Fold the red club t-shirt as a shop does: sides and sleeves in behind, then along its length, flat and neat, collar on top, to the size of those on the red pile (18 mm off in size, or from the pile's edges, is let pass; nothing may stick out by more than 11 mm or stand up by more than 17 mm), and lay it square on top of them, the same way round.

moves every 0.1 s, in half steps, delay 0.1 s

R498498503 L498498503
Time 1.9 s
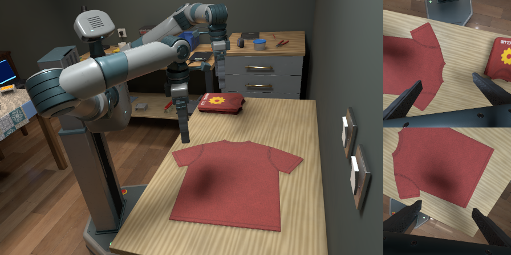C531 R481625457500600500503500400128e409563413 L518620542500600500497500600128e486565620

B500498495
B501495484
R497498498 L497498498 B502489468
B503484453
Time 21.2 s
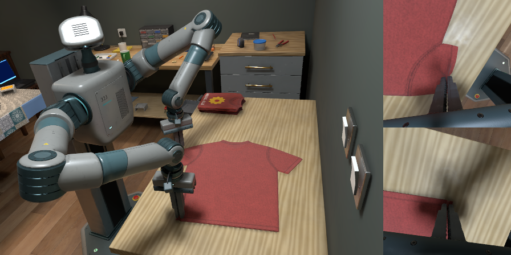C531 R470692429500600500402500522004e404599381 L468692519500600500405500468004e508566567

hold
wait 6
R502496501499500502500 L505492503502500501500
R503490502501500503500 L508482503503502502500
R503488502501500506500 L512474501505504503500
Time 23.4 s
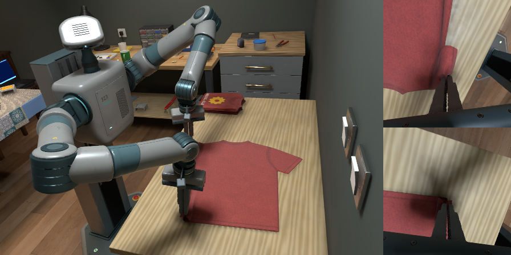C531 R474686428487599503403487522004e411596385 L480675517493598519401496486004e507563572

R514486500502500511500 L554460490513526513500
R517488499502500511500 L557466490512528515500
R518488498502500511500 L562472490511528517500
R518490498502500511500 L564478490508530517500
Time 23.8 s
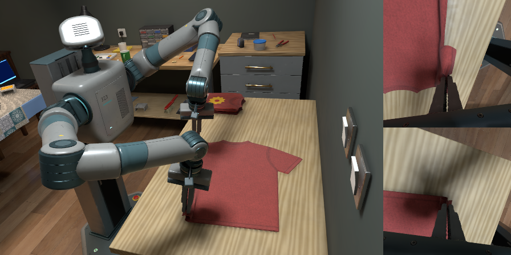C531 R476684427481598505404481522004e415596387 L488668515489596527401489500004e509566571

R518492498501500513500 L566484491508530517500
R518494498501500513500 L567492489505530518500
R520496499501500513500 L567498489502530518500
R520498499502500511500 L565506488501530520500e515550477
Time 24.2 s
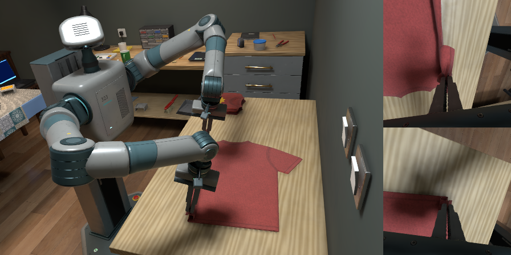C531 R479683426475597506406474521004e420596389 L499666512485593534403479515004e511572569

R518500498502500511500e538504525 L564512490498530521500e515550477
R517502499502500511500e538504525 L563520489496530521500
R516504498501500510500e537508524 L560526489494528520500
R517506499501500510500 L557532490492526519500
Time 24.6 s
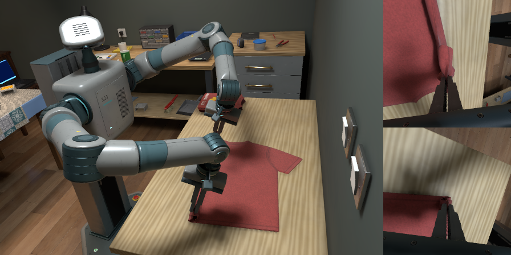C531 R482683426469595508408468521004e426597393 L509667510480591536410468530004e514579566

R516508498501500510500 L553534492492524519500
R513508499502500511500 L550538493492522519500
R513508499502500511500 L546538492492522516500
R510508499502498511500 L542540494492520516500
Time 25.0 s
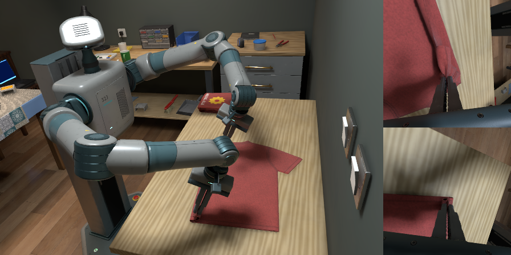C531 R485684425464593509410463521004e431599396 L518673508475590536419460543004e516588564

R510508499501500510500 L537540496491518513500
R508508498501500510500 L532538495493516514500
R507508500502500508500 L528536497494514513500
R506508502502500508500 L524534497495512511500
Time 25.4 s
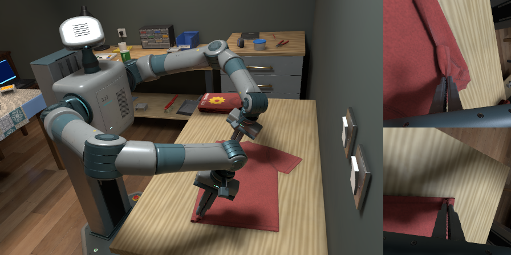C531 R487686425458590510412457520004e435601399 L524679506470589535428455552004e517597561

R504506501502500508500 L523532498493510510500
R504504501500500507500 L518530498494508508500
R503504499500500507500 L516526498496508507500
R502504501 L510524499498506506500
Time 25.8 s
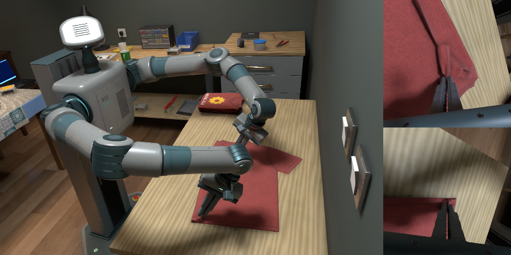C531 R488687424454588511414453520004e438603401 L528684506467588535434452558004e517603558

R502504501501500506500 L510520499498506506500
L504516501
R499502502
hold
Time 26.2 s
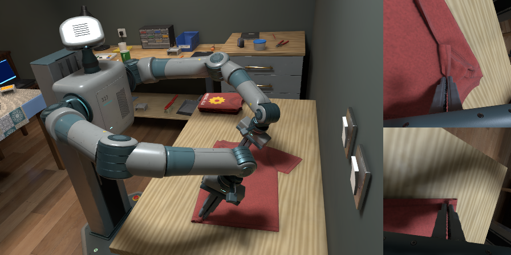C531 R489688424452587512415450519004e440605402 L530688505465587535437450560004e517607556

hold
hold
hold
L500498500
L502498497
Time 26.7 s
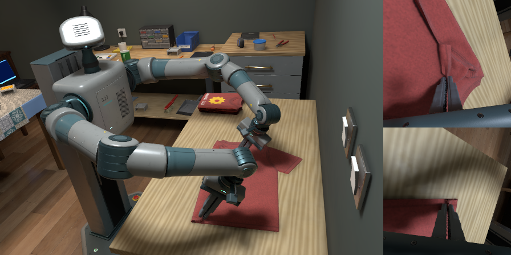C531 R489689424451587512416450519004e441605402 L530689505465587535438450560004e517608556

R501496503 L503498492
R502498501 L504498491
L505498489
R502498501 L505498489
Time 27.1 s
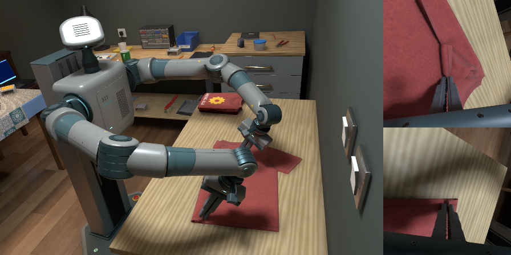C531 R489689424451587512416450519004e441605403 L531688504465587535438450560004e516608554

L505498489
L504498491
hold
R499498502
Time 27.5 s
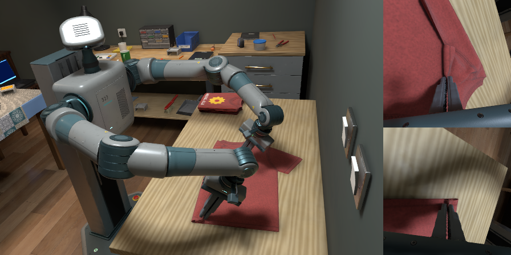C531 R489689424451587512416450519004e441605403 L532688502465587535438450560004e515609551

hold
hold
R502498501498500489510 L502500501491500492510
R504500501494500477500 L503500499484500484500
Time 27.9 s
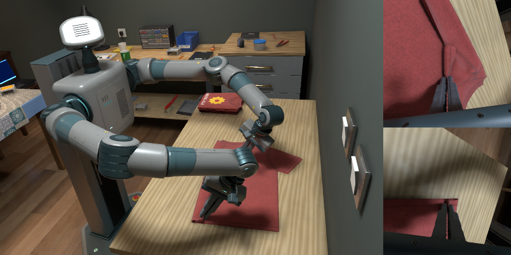C531 R490689424452587512416450519007e441605403 L532689501465587535438450560004e515609550

R506498499492500468500 L504500498478500476500e516458566
R506498502493500464506 L502498497474500473506
R507498500492500461500 L503496495473500472500
R509498501492500461505 L505498496473500472505
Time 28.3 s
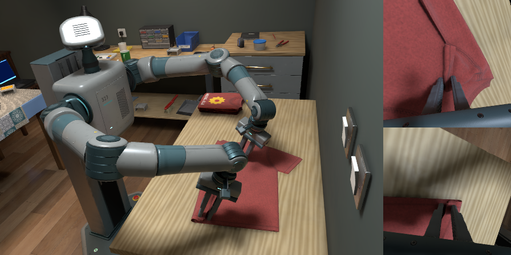C531 R490689424466594508409465521020e435602398 L533689501476594525433465565020e518604559

R509498501492500461500 L506498494473500472500
R509496501494500462505 L506496494473500472505
R509494501494500462500e451486470 L506496494472500474500
R509494501494500465500e453484473 L504494493473500475500
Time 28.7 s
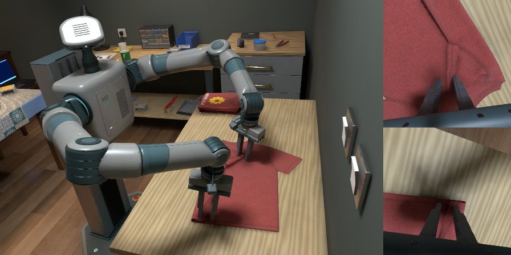C531 R492689423486599503404486522030e426599392 L534689500490599511429486569030e520598570

R514494500496500473500e476492486 L509496489481500482500
R522496500 L514496486488500489500
R527498496 L519498482
R530500494 L520498480
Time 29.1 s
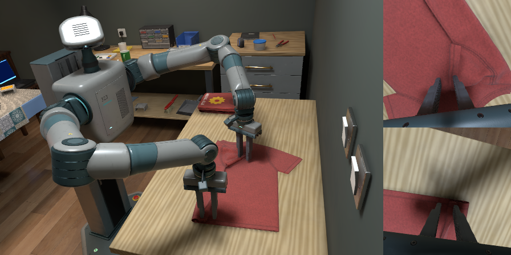C531 R495688423500600500403499522030e420597389 L536688498500600500428500570030e520595577

R529500496 L520500480
R529498496 L520498480
R529498496 L520498480
R529498496 L520498480
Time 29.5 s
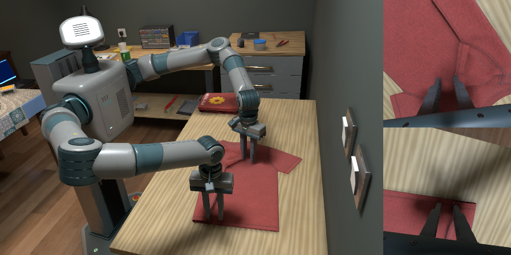C531 R500689422500600501403500522030e423598390 L539688494500600500428500570030e520596575

R529498496 L522498481
R529494496 L522496481
R523486498 L517488485
R517476499498500499503 L512478489500500500503
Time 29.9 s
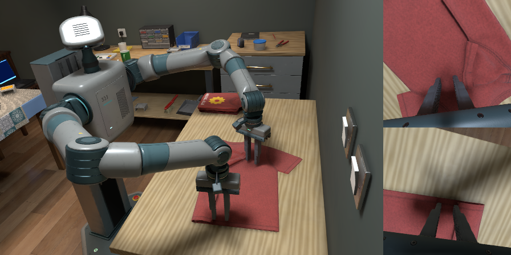C531 R504688421500600501403500522030e426599392 L543688491500600500428500570030e520598571

R513464499 L510464492
R513456499 L507454493500500500504
R513448499 L510448492e491476484
R513446499 L510446492
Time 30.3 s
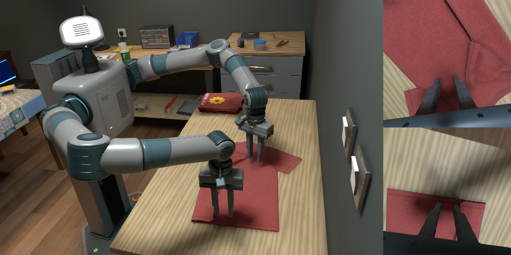C531 R507683420500600500403500522033e427597394 L545683489500600500428500570034e519597569

R513444499 L510446492
R513446499500500500503 L508446491
R513450499e512476515 L507450493
R510460499 L506458494500500500503
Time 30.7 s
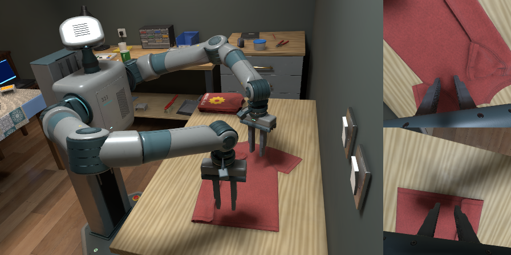C531 R509675420500600500403500522036e428594395 L546675487500600500428500570034e518592567

R504472501
hold
hold
L499496502
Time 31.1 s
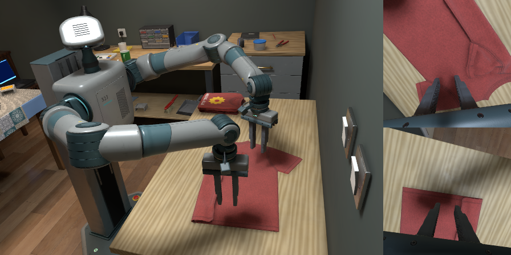C531 R510671419500600500403500522036e428591396 L547671486499600500428500570037e517590566

hold
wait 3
L494500506498492499500
L490502508498486499500
L485502512500478500500
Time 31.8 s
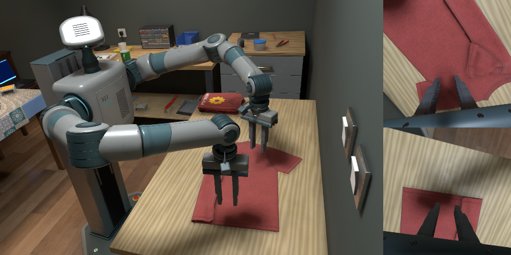C531 R510671419500600500403500522036e428590396 L547671487500600500427500569037e517590566

L484504513500474500500
L480504516500470500500
L478506514500468500500
L475506517500466500500
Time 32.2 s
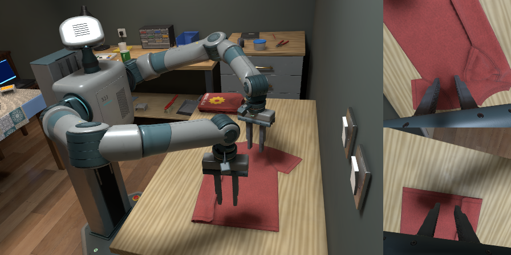C531 R510671419500600500403500522036e428590396 L544672488500600500418500558037e517589568

L475508517500464500500
L473508518500460500500
L472508520500458500500
L471508522500456500500
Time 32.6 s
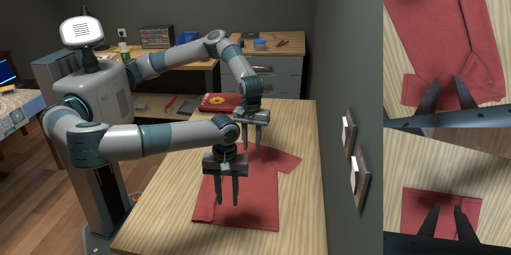C531 R510671419500600500403500522036e428590396 L541674491500600500408500540037e517587571

L470510521500454500500
L468510519500454500500e498488513
L467510521499452502500e498486511
L468510522499452502500
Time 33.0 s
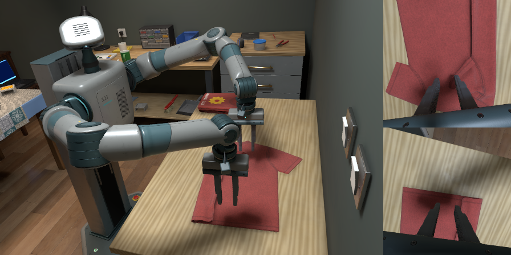C531 R510671419500600500403500522036e428590396 L536675494501600500401500516037e517585574

L468510522499452502500
L468510522500452500500
L468510522500452500503
L470508521500454500500
